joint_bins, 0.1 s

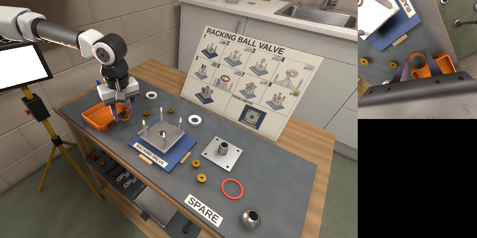R joints -51 105 86 129 76 83 40, 595 -99 71, 0 -1 -100, -89 46 0, 46. Torso joints 508. Camera 263 -472 504, 65 33 -69, 49 -87 5

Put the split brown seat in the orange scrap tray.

116 127 126 129 128 130 138 94 128
